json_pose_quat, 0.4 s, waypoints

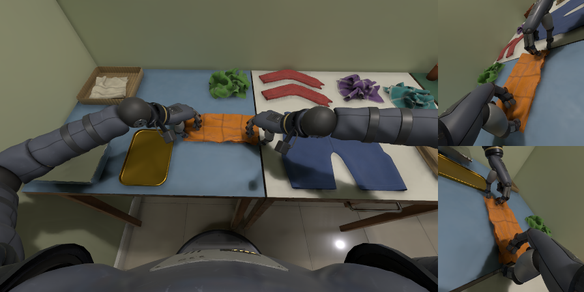R 472 -128 19, 10 10 -99, 70 70 14, 30, tips 15 24 124, 24 69 125, 7 70 126, -10 40 66, -21 39 59. L 502 98 20, 10 -10 -99, -70 70 -15, 30, tips 15 -24 124, 24 -70 125, 7 -69 125, -10 -40 66, -21 -39 59. Base. Head 0 57. Camera 120 0 515, 54 0 -84, 0 -100 0
{"right": {"position": [0.472, -0.128, 0.019], "rotation": [0.028, 0.384, 0.920, 0.066], "gripper": 0.030, "thumb": [0.015, 0.024, 0.124], "index": [0.024, 0.069, 0.125], "middle": [0.007, 0.070, 0.126], "ring": [-0.010, 0.040, 0.066], "little": [-0.021, 0.039, 0.059]}, "left": {"position": [0.502, 0.098, 0.020], "rotation": [0.027, -0.379, 0.922, -0.068], "gripper": 0.030, "thumb": [0.015, -0.024, 0.124], "index": [0.024, -0.070, 0.125], "middle": [0.007, -0.069, 0.125], "ring": [-0.010, -0.040, 0.066], "little": [-0.021, -0.039, 0.059]}, "base": [0.000, 0.000, 0.000], "head": [-0.001, 1.000]}

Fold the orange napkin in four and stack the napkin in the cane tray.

{"right": {"position": [0.472, -0.130, 0.031], "rotation": [0.023, 0.361, 0.930, 0.060], "gripper": 0.059, "thumb": [0.015, 0.010, 0.124], "index": [0.024, 0.084, 0.125], "middle": [0.007, 0.084, 0.126], "ring": [-0.010, 0.041, 0.066], "little": [-0.021, 0.040, 0.058]}, "left": {"position": [0.504, 0.097, 0.031], "rotation": [0.023, -0.358, 0.931, -0.064], "gripper": 0.059, "thumb": [0.015, -0.010, 0.124], "index": [0.024, -0.083, 0.125], "middle": [0.007, -0.083, 0.125]}}
